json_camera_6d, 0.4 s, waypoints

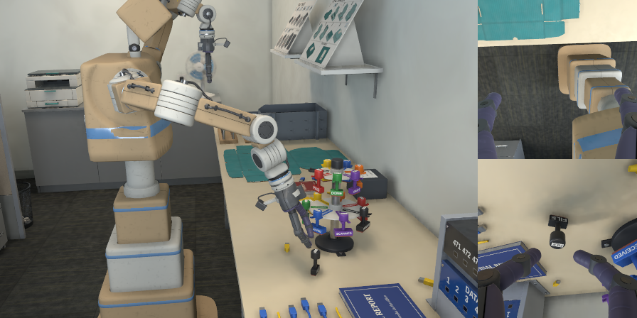R 175 197 1161, 44 88 16, 25 -29 92, 37, tips 0 -27 146, 0 26 147. L -117 -320 1801, 2 95 30, 9 29 -95, 126, tips 0 75 146, 0 -74 147. Base. Camera 635, -3 -96 -29
{"right": {"position": [0.175, 0.197, 1.161], "rotation": [-0.862, 0.364, 0.351, 0.253, -0.291, 0.923], "gripper": 0.037, "thumb": [0.000, -0.027, 0.146], "index": [0.000, 0.026, 0.147]}, "left": {"position": [-0.117, -0.320, 1.801], "rotation": [0.995, -0.051, 0.083, 0.095, 0.292, -0.952], "gripper": 0.126, "thumb": [0.000, 0.075, 0.146], "index": [0.000, -0.074, 0.147]}, "base": [0.000, 0.000, 0.000]}

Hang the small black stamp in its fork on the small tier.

{"right": {"position": [0.190, 0.228, 1.167], "rotation": [-0.862, 0.355, 0.360, 0.261, -0.297, 0.918], "gripper": 0.026, "thumb": [0.000, -0.022, 0.146], "index": [0.000, 0.021, 0.147]}, "left": {"position": [-0.117, -0.320, 1.801], "rotation": [0.995, -0.051, 0.083, 0.095, 0.292, -0.952], "gripper": 0.126, "thumb": [0.000, 0.075, 0.146], "index": [0.000, -0.074, 0.147]}, "base": [0.000, 0.000, 0.000]}
